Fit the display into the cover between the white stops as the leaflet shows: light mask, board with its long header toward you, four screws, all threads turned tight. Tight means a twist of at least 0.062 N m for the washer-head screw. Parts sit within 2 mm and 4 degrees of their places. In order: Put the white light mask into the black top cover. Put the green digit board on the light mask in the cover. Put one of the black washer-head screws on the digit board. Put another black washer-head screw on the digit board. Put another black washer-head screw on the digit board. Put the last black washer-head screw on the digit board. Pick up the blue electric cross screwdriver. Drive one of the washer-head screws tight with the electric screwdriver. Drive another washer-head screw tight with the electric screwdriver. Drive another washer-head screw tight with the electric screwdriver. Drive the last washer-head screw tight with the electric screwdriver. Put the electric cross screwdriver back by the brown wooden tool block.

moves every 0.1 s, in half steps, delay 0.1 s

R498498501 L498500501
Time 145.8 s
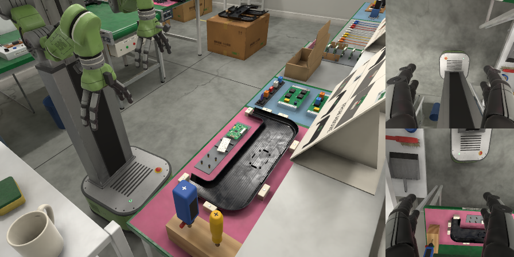C540 R433618411500600500552500586126t518426647i518574647m482574647r482426647e378582458 L458614490500600500448500414126t518574647i518426647m482426647r482574647e421575553

hold
R498500501
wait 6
Lt500499500i500501500m500501500r500499500
R502498499t500506500i500494500m500494500r500506500 L502508499500494500500t500494500i500506500m500506500r500494500
R504496495t500512500i500489500m500489500r500511500 L505520494500486500500t500488500i500512500m500512500r500488500
R509494488t500511500i500489500m500489500r500511500 L510534490500474500500t500489500i500512500m500512500r500488500
R514492482t500509499i500489499m500489499r500511499e513484488 L514546485500464500500t500491500i500511500m500511500r500489500
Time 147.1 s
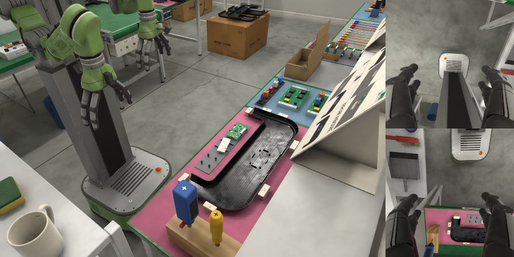C540 R433618410500600500552500586115t518435647i518565647m482565647r482435647e379582457 L459617489500600500455500411114t518565647i518435647m482435647r482565647e422579551

R518490477t500506500i500489500m500489500r500511500e518480484 L519558481500454500500t500494500i500511500m500511500r500489500e506528491
R521488475t500505500i500489500m500489500r500511500e522480479 L522564476499446498500t500495500i500511500m500511500r500489500
R523486471t500505500i500488500m500488500r500512500 L523566473499440498500t500495500i500511500m500511500r500489500
R525486469t500507500i500489500m500489500r500511500 L527564473499436498500t500493500i500511498m500511498r500489498
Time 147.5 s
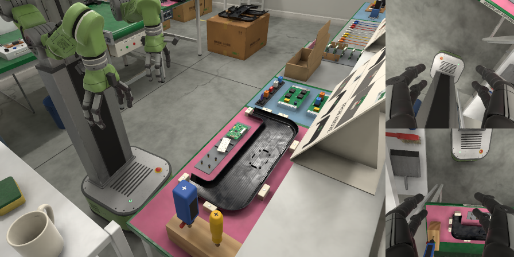C540 R438616405500600500552500586094t518443647i518553647m482553647r482447647e384578452 L463630484500600501489501401093t518557647i518448647m482448647r482552647e424587547

R526484468t500508500i500489500m500489500r500511500 L529560471499432498500t500492499i500511493m500511493r500489493
R525486467t500509500i500495500m500495500r500505500 L527558470499430498500t500491499i500512488m500512488r500488488
R525486467t500509500i500495500m500495500r500505500e524470475 L526550471499430498500t500491498i500512486m500512486r500488486
R525486469t500509500i500496500m500496500r500504500 L525542474497434500500t500491495i500511490m500511490r500489490
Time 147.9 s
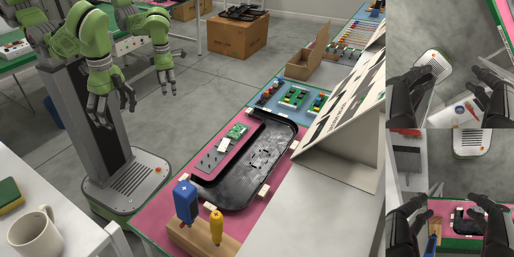C540 R444613397499600501552500586073t518453647i518542647m482542647r482458647e391573446 L470644478500600501539501408068t518547646i518463638m482463638r482537638e429594540

R524486472t500499500i500499500m500499500r500501500 L524536475497438500500t500491492i500504495m500504495r500496495
R521488475t500505499i500487498m500487498r500513498 L522528476499444498500t500490488i500503498m500503498r500497498
R518488477t500502500i500498500m500498500r500502500 L520518480499452498500t500489489i500502500m500502500r500498500
R514490482t500505500 L515512487499460498500t500492494i500502499m500502499r500498499
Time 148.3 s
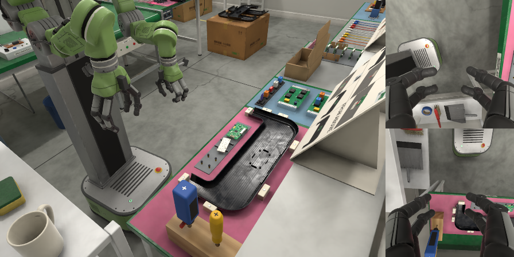C540 R449611391500600501552500586061t518458646i518535646m482535646r482465646e396570441 L475651472499600501575501434047t518534636i518471631m482471631r482529631e432596535

R509492488 L508506491499474498500t500498503i500508497m500508497r500492497
R505494494 L504500495499484498500t500506504i500501500m500501500r500499500
R502496499t500501500 L500500500t500500498
Ri500501500m500501500r500499500 Lt500497495e504510495
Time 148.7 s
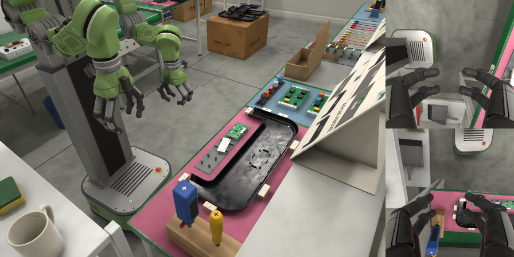C540 R451610388500600500552500586060t518461647i518537647m482537647r482463647e398569439 L477652470500600500586500449041t518533636i518475630m482475630r482525630e433597533

hold
hold
Lt500499500
Lt500499500
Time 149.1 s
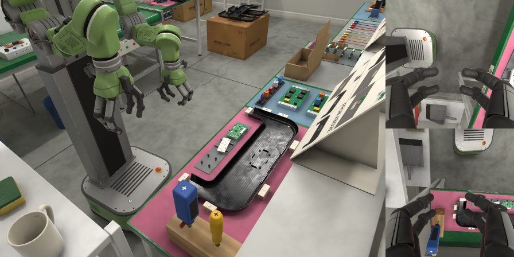C540 R451610388500600500552500586060t518462647i518538647m482538647r482462647e398569439 L477652470500600500586500449038t518528631i518473631m482473631r482527631e433597533

hold
R498498504 L498498504
hold
R498498504
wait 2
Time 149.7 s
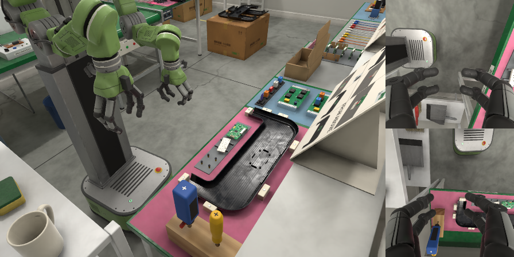C540 R451610388500600500552500586060t518462647i518538647m482538647r482462647e397569439 L477652470500600500586500449038t518527631i518473631m482473631r482527631e433597533

R498498501 L498498501 B502500499
B509500498
B519500496
B528500493
B536500491
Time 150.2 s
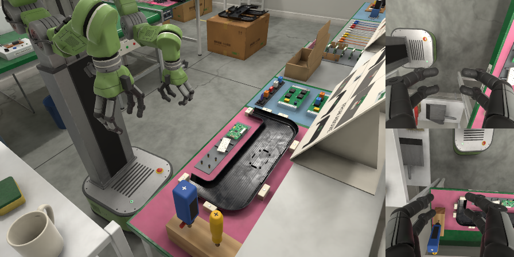C540 R453609385500600500553500585060t518462647i518538647m482538647r482462647e403569435 L480651467501600500585499448038t518527631i518473631m482473631r482527631e440597529

B544501489
B549501488
B551500487
B552500487
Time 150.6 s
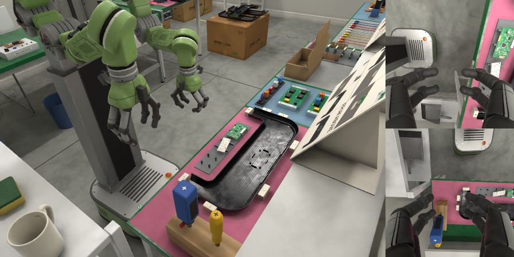C540 R467610372500600500555500583060t518462647i518538647m482538647r482462647e417569424 L496652453500600500583500445038t518527631i518473631m482473631r482527631e458597516

B552500487
B550500488
B544500489
B538500491
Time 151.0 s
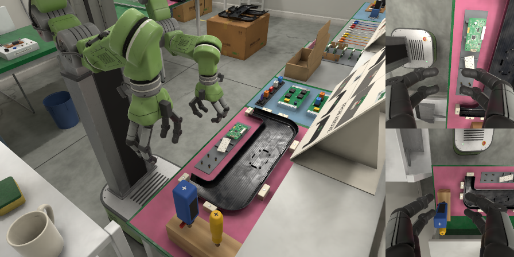C540 R480610358500600500559500581060t518462647i518538647m482538647r482462647e432569412 L512652437500600500581500442038t518527631i518473631m482473631r482527631e476597503

B530500493
B521500495
B511500497
hold
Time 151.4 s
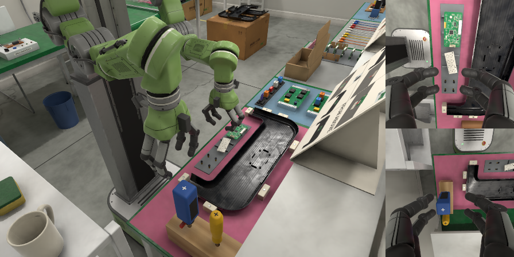C540 R487610350500600500560500580060t518462647i518538647m482538647r482462647e438569406 L521652428500600500580500440038t518527631i518473631m482473631r482527631e483597497

hold
hold
R501500501500498500500
hold
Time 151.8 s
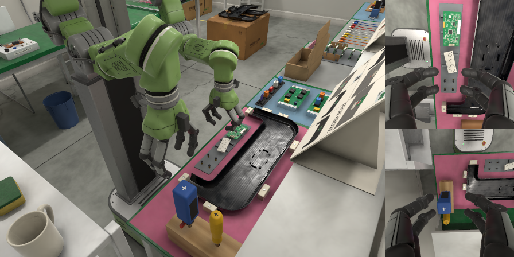C540 R486609350500600500560500580060t518462647i518538647m482538647r482462647e438569406 L520652429500600500580500440038t518527631i518473631m482473631r482527631e484597496

hold
hold
hold
R496496504
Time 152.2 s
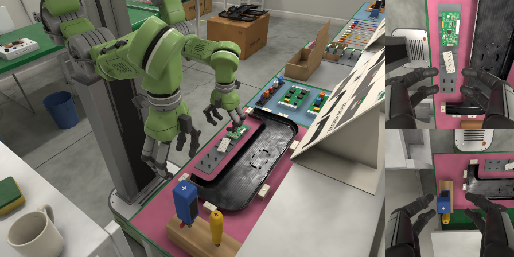C540 R487610350500600500559500580060t518462647i518538647m482538647r482462647e438569406 L521652428500600500580500440038t518527631i518473631m482473631r482527631e484597496

hold
hold
R501500501
hold
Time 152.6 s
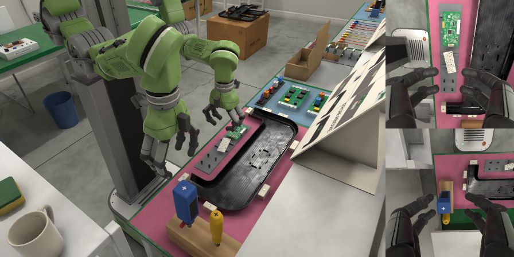C540 R486609350500600500560500580060t518462647i518538647m482538647r482462647e438569406 L520652429500600500580500440038t518527631i518473631m482473631r482527631e484597496

hold
hold
L500506503500494500500t500499500i500501500m500501500r500499500
L500514503500486500500t500496499i500506498m500506498r500494498
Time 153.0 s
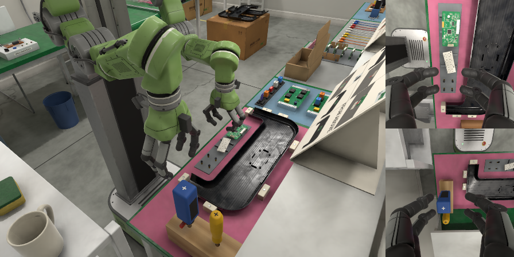C540 R487610350500600500559500580060t518462647i518538647m482538647r482462647e438569406 L521652429500600500580500441038t518527631i518473631m482473631r482527631e484597496

L500524503500480500500t500499499i500502499m500502499r500498499
L500530503500476500500t500496499i500506498m500506498r500494498
L501536501500476500500t500500501i500499501m500499501r500501501
L501538501499480499500t500500501
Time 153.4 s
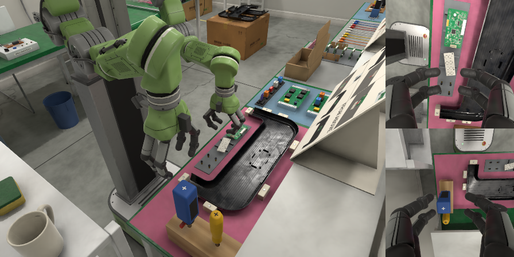C540 R487610350500600500560500580060t518462647i518538647m482538647r482462647e438569406 L521658429500600501589500454031t518524630i518477629m482477629r482523629e484599496

L500536503
L497534503
L498528504
L499522501
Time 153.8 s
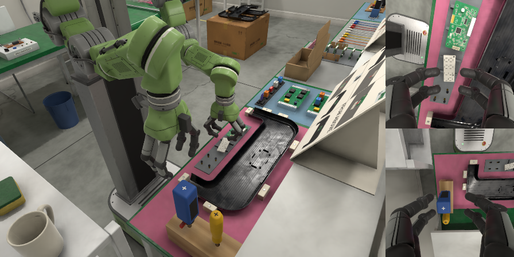C540 R487610350500600500560500580060t518462647i518538647m482538647r482462647e438569406 L521666429500600500592500460033t518525631i518476630m482476630r482524630e484600496

L499516501500498500500
L499510501
L500506503
hold
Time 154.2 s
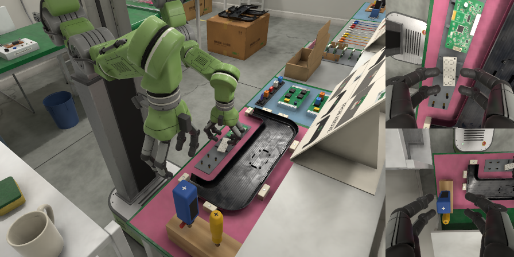C540 R487610350500600500560500580060t518462647i518538647m482538647r482462647e438569406 L521669429500600501592500460033t518525631i518476630m482476630r482524630e484600496

hold
hold
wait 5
L499506501
L499512501
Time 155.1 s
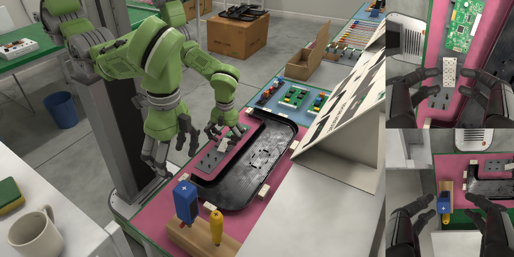C540 R487610350500600500560500580060t518462647i518538647m482538647r482462647e438569406 L521670429500600500592500460033t518525631i518476630m482476630r482524630e484600496

L497518503
L499522501
L499520501497502500500
L499514501
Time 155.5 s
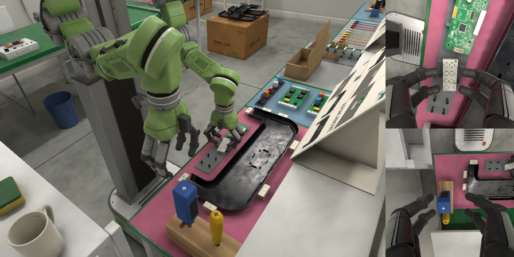C540 R487610350500600500560500580060t518462647i518538647m482538647r482462647e438569406 L521674429500600500592500460033t518525631i518476630m482476630r482524630e484601496

L499508501500500500500
L499504501
hold
hold
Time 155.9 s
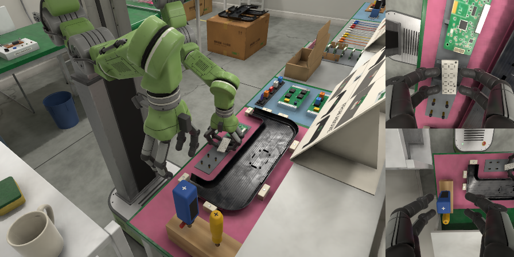C540 R487610350500600500560500580060t518462647i518538647m482538647r482462647e438569406 L521676429500600500592500460033t518525631i518476630m482476630r482524630e484601496

hold
Lt500494500i500505500m500505500r500495500
hold
Li500505500m500505500r500495500
Lt500498500i500505500m500505500r500495500
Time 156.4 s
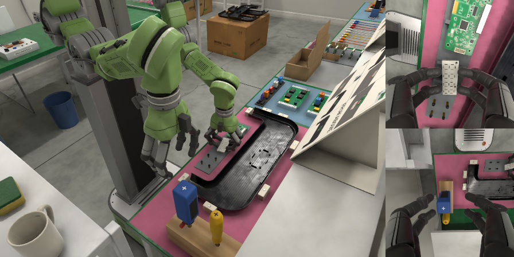C540 R487610350500600500560500580060t518462647i518538647m482538647r482462647e438569406 L521676429500600500592500460023t518519631i518480630m482480630r482520630e484601496

Lt500503500i500500501m500505500r500495500
Li500501500m500501500r500499500
Lt500499498i500506497m500506497r500494497
Lt500496498i500507496m500507496r500493496
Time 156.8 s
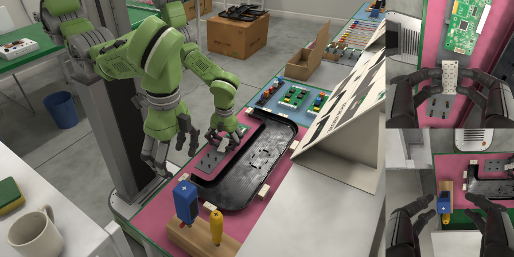C540 R487610350500600500560500580060t518462647i518538647m482538647r482462647e438569406 L521676429500600500592500460024t518521630i518481631m482481631r482520631e484601496

Li500507496r500492496
Lt500496498i500507496m500508496r500491496
Li500508496m500509496r500490496
Lt500495498i500509496m500510495r500489495
Lt500494497i500510495
Li500511494m500512494r500488494
L500498503t500493497i500512494r500487494
L500494503m500513493r500486493
L500486500t500492496i500513493m500514493
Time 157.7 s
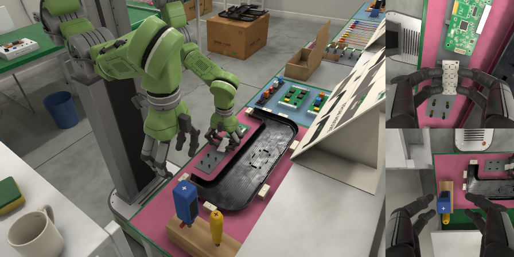C540 R487610350500600500560500580060t518462647i518538647m482538647r482462647e438569406 L521675429500600500592500460023t518520630i518481630m482481631r482520631e484601496

L500478500
L503472500500492500500
L506472497500482500500
L510476496500470500500
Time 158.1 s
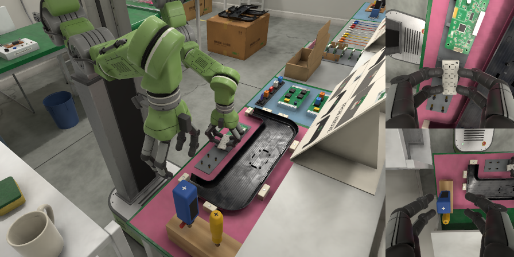C540 R487610350500600500560500580060t518462647i518538647m482538647r482462647e438569406 L521670429500600500594500466023t518520630i518481630m482481631r482520631e484600496

L515480492500458500500
L520486490500446500500
L522494488500436500500
L525498488500426500500
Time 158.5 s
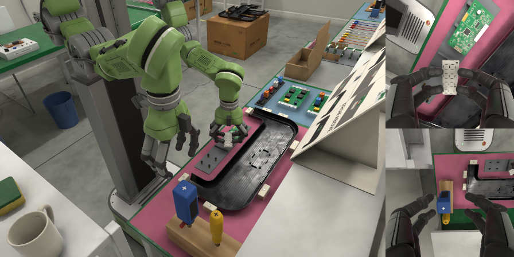C540 R487610350500600500560500580060t518462647i518538647m482538647r482462647e438569406 L525668426500600500600500504023t518520630i518481630m482481631r482520631e486600493

L528500486500418500500
L531498483500414500500
L533498483500408500500
L535498482499404499500
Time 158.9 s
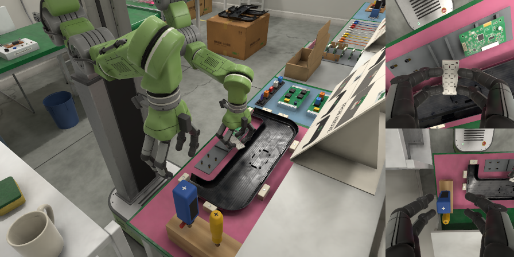C540 R487610350500600500560500580060t518462647i518538647m482538647r482462647e438569406 L532668422500600500578500563023t518520630i518481630m482481631r482520631e491599487

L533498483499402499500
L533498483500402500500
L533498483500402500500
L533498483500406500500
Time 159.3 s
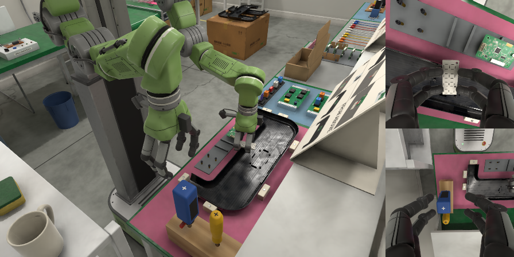C540 R487610350500600500560500580060t518462647i518538647m482538647r482462647e438569406 L540668418500600500515500599023t518520630i518481630m482481631r482520631e496596481

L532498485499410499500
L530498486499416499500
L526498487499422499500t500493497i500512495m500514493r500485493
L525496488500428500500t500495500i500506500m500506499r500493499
